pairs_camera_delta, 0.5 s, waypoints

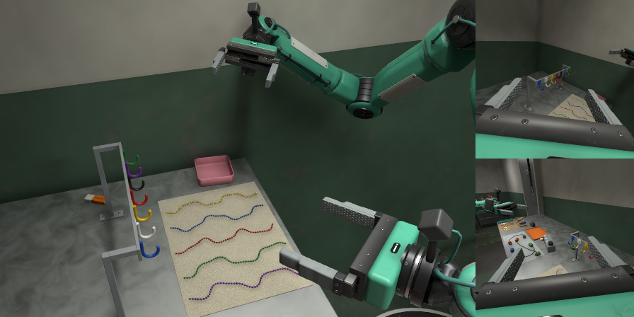R 8 -181 907, -24 63 -73, -96 -24 11, 110. L 98 95 556, -82 -28 51, 58 -45 68, 110. Camera 761, 0 -81 -58

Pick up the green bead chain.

L: position x=+1 y=+2 z=+40 rotation rx=-2.3 ry=+1.7 rz=-6.3
